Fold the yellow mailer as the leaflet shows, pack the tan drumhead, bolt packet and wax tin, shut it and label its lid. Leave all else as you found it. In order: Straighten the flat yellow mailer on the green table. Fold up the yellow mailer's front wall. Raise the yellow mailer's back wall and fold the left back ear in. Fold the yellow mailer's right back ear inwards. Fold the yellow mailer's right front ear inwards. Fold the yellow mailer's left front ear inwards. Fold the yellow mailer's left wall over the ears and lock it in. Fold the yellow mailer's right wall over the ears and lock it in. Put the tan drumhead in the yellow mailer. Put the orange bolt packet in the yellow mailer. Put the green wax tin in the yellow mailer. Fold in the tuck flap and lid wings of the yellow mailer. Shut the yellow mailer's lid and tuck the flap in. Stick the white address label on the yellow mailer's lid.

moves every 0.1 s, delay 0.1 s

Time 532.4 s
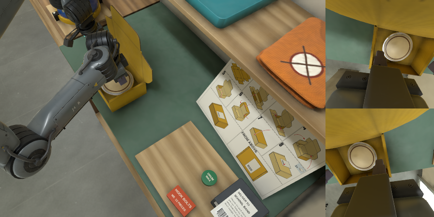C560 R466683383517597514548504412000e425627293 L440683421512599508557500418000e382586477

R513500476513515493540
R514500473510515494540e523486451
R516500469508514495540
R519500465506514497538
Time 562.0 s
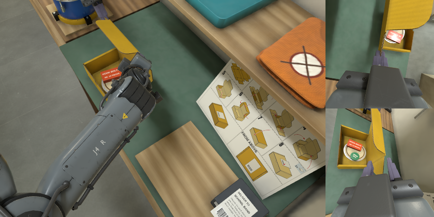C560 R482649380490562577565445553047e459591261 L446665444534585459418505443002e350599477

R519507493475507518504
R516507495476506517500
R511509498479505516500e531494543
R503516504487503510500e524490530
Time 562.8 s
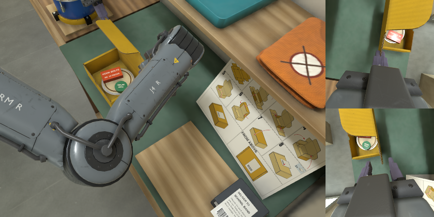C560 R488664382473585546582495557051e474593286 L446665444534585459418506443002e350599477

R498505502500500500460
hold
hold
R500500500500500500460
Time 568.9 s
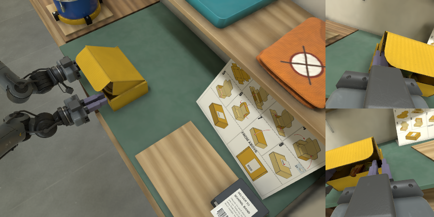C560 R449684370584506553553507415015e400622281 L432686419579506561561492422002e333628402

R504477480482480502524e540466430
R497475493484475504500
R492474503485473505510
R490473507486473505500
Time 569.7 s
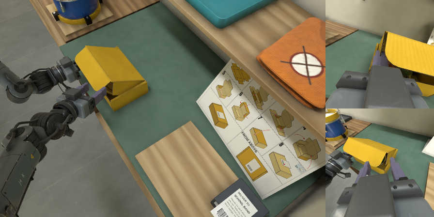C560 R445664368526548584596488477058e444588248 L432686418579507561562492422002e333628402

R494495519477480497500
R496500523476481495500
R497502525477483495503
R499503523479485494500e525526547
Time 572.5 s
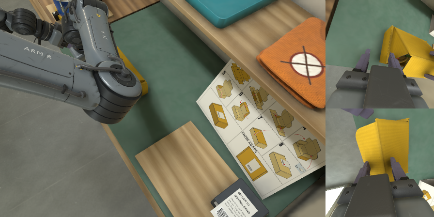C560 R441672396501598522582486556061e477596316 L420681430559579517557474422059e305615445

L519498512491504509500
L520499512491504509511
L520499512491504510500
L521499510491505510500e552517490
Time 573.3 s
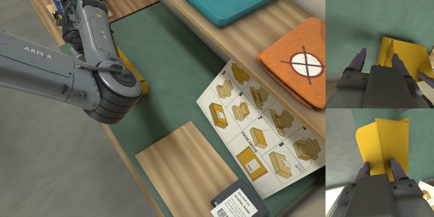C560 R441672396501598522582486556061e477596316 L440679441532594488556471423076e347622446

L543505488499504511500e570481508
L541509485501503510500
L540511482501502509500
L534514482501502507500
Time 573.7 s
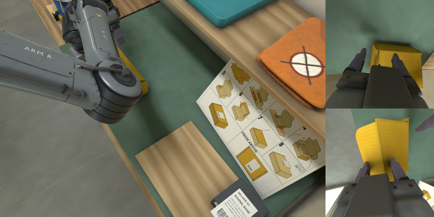C560 R441672396501598522582486556061e477596316 L459682436515598484556478420076e377613445

L521521483501501504500
L510528485501500502500
L505532486
L502524490
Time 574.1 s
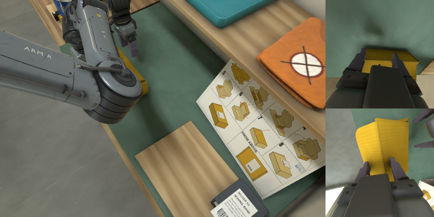C560 R442672396501598522582486556061e477596316 L467692429508599485556483419076e387609440

L500510496
hold
hold
hold
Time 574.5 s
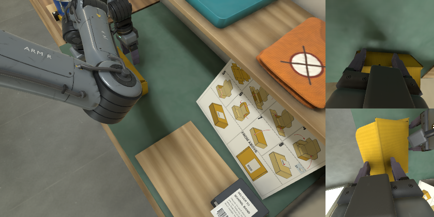C560 R442672396501598522582486556061e477596316 L468697427509599485556483419076e387610439

hold
R499500500 L499501499
R498500501
hold
hold
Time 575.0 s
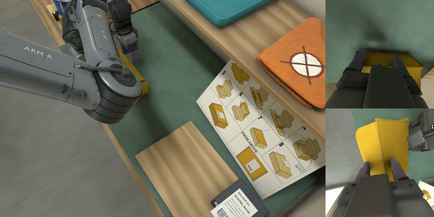C560 R441672396501598522582486556061e476596316 L468697427509598485556483419076e386610439

L499500500
L497500498499501500500
R500501500501500499500 L494500496499501501500
R501503501505500494500
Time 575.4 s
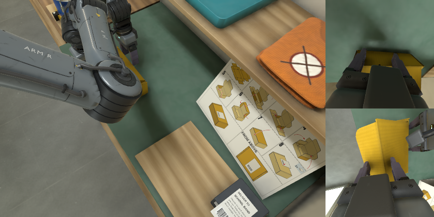C560 R441672396502597522582485556061e476597316 L466697426508598484556482419076e385610439

R503505502508500489500 L499500499
R505506503508500489500
R506508504506500491500
R509510505503500495500
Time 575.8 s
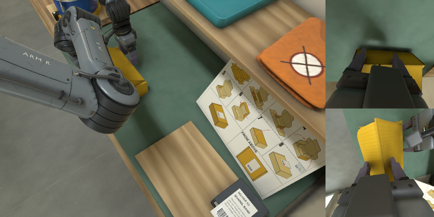C560 R443675397517593532578468554061e475598311 L466697426508598484556482419076e385610439

R509512505501500498500
R506513504
R502513502
R501509501
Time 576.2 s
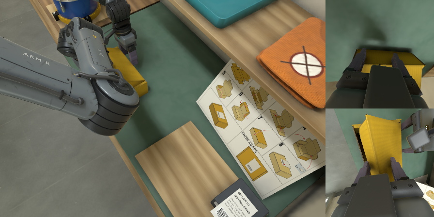C560 R445680399518593533577466553061e475598311 L466697426508598484556483419076e385610439

R501504501500500500497
R501501500500500500508
hold
hold
hold
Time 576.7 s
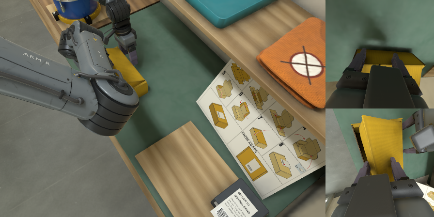C560 R446681399518592533577465553060e475598311 L466697426508598484556483419076e385610439

hold
R500501500
hold
hold
R499505500501500499500
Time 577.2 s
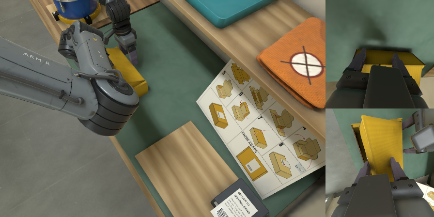C560 R446681399518592533577465553060e475598311 L466697426508598484556483419076e385610439

R499509500502499498500
R498510500503499497500
R498509499503500497517
R495507497
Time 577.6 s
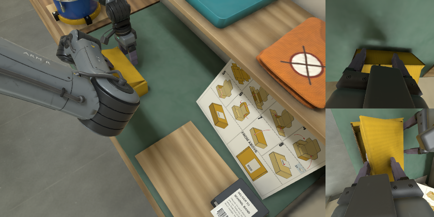C560 R445684399523590537575460552061e476597310 L466697426508598484556483419076e385610439

R493506495500500500534
R492505495
R493504496
R495502497
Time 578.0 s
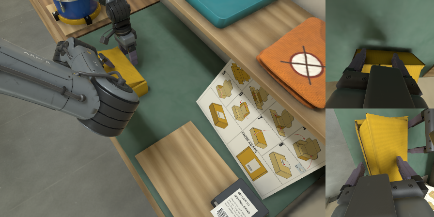C560 R442686397523590537575459552094e475598310 L466697426508598484556483419076e385610439

R497502498
R497507498
R496513497
R496515498
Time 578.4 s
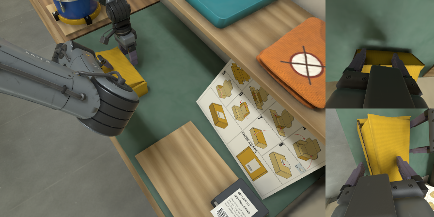C560 R441689396523590538575459552094e475598310 L466697426508598484556483419076e385610439

R497515498e499502507
R498513499
R499510499
R499508500
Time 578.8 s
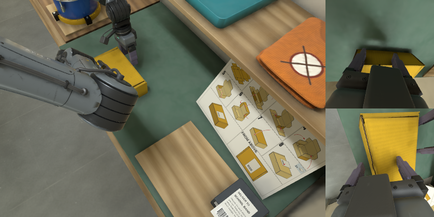C560 R441694395523590538575459552094e475599313 L466697426508598484556483419076e385611439

R499507500
R499505500
hold
hold
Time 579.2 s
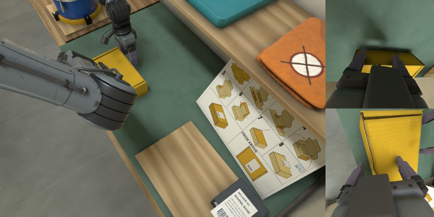C560 R440696396523590538575459552094e474600313 L466697426508598484556483419076e385611439

R499481496 L498482504500500500476
R500462490499500501494 L497464507501500499460
R509464481500501501500 L495462506503500497460
R516478472501502502486e513478467 L490469502506499494460
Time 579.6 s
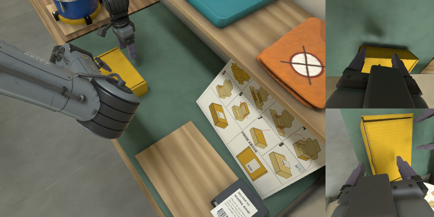C560 R442684391523590537576460551094e477596305 L465685428511599487555483419074e382612441

R523489464502502503500e513472462 L484476497509499490460
R528496460502502503478e509470456 L482481494511498487460
R529498458502503503500e504471454 L483487491506498487460
R529499459502503502491e499472455 L485492490497498488464
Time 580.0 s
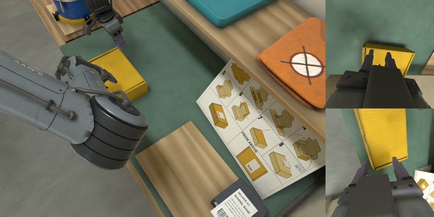C560 R453681373520590539579462547071e481583286 L458676425528596499555483418028e363620443

R530499460502502502500e495473457 L490497491490498488500
R529499459502502503492e492472459 L494500492486499489500
R530498458502503503500 L497501494490500494500
R530498458502503503492
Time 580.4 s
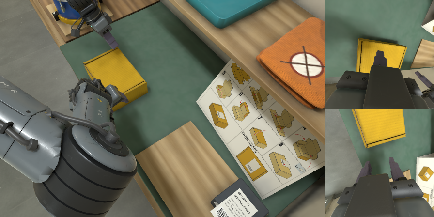C560 R466680355518589541583464543054e477571268 L454676422541590485553463423000e350621447

R530499458502503502500 L501500500
R529499458502502502491
R528500459502502503500
R530500458502503503493
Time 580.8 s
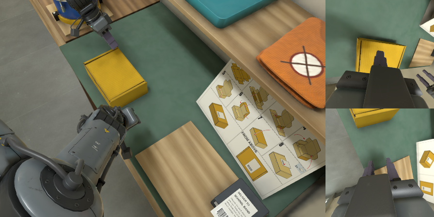C560 R479680336516589543586466539037e470561255 L455676422542590485553463423000e350621447

R530500458502503502500
R529501458502503500500
R530502458501504493500
R531503457500505486500
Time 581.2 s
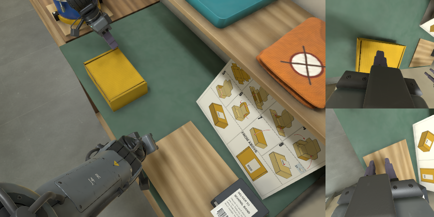C560 R492680317520587545586463533030e465555248 L455676422542590485553463423000e350621447

R531503456500506483500
R531503456500506482500
R532503457500505482500
R531504457501505483500
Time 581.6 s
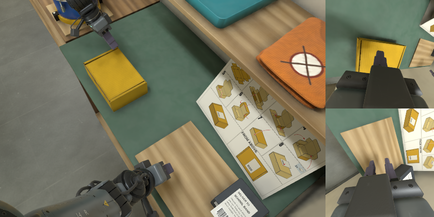C560 R506681297546578542576441527030e463555247 L455676422542590485553463423000e350621447

R531504456501506483500
R530503455500506482500e506523511
R530503456500506482500e504529512
R531503457500506482500
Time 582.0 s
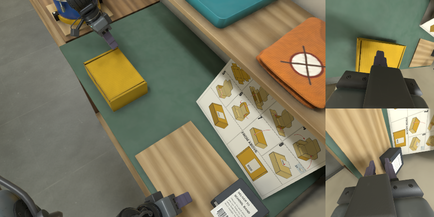C560 R522683275570561537558421520030e464565250 L455676422542590485553463423000e350621447

R529504456500506483500
R527502460501505484500
R516501476501504490500
R505501492500502496500
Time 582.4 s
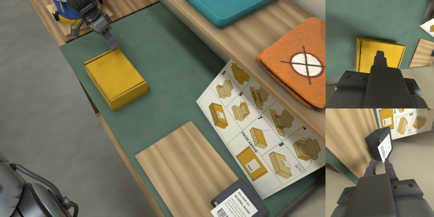C560 R530683261582547533543411517030e461580255 L455676422542590485553463423000e350621447

hold
hold
hold
hold
R509506506
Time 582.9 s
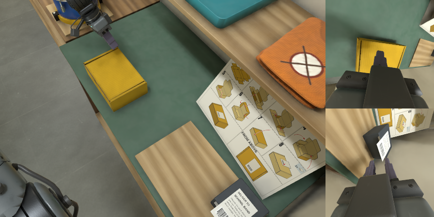C560 R531683261583546533543411517030e461581255 L455676422542590485553463423000e350621447

R517511512500501500500
R519511515
R518508512
R517503510
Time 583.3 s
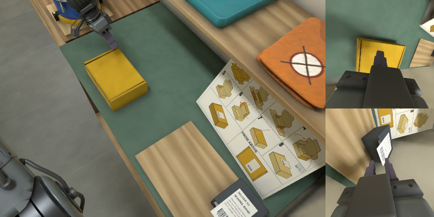C560 R538687266583546532543411517030e462586260 L455676422542590485553463423000e350621447

R515500509
R509500507
hold
hold
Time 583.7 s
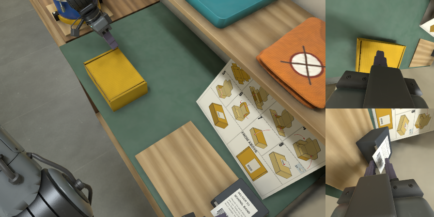C560 R543688269583546532543411517030e463587262 L455676422542590485553463423000e350621447

R500499499500500500470
hold
hold
hold
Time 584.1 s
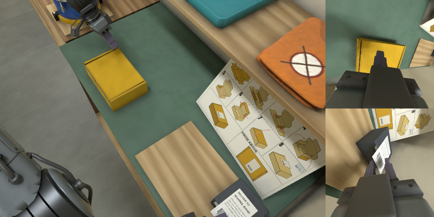C560 R543688269583546532543411517030e463587261 L455676422542590485553463423000e350621447

hold
hold
hold
hold
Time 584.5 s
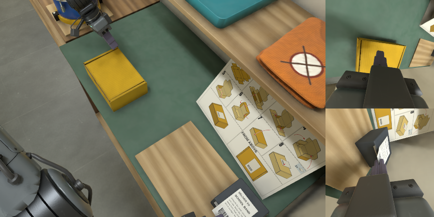C560 R543686269584544533541410516000e463586261 L455675422542590485553463423000e350621447

hold
hold
R491500495499501503500
R484492493
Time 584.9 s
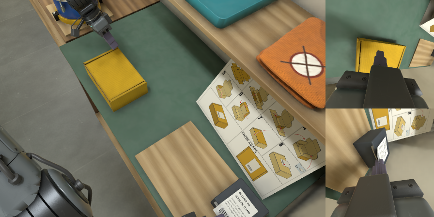C560 R543686269584543533540410516000e463586260 L455676422542590485553463423000e350621447

R480487499500501502500
R480486511501500500500e505479491
R476490528501499499500
R473492539501500498500
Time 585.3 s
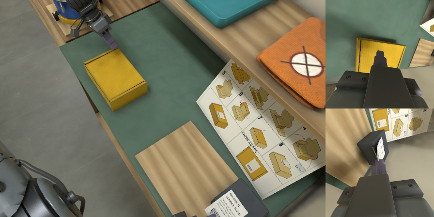C560 R534680272584544532541410516000e464577256 L455676422542590485553463423000e350621447

R472493543501500497500
R472493543501500497500
R471493543501499497500
R471494544502499497500
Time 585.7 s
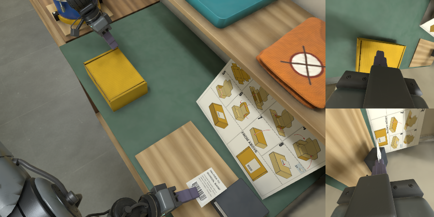C560 R521677291585540533538409515000e464577256 L455676422542590485553463423000e350621447

R472494544502500497500
R472493543501500497500e492518505
R472494543501499497500e486522503
R471495543501499497500e483525504
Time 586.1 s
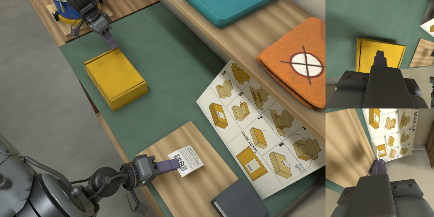C560 R509674310587536534534407513000e461585258 L455675422542590485553463423000e350621447

R471495543502500497500e480529505
R471496542502500497500e476531507
R470497542501499497500e472533509
R469498542501499497500e468534511
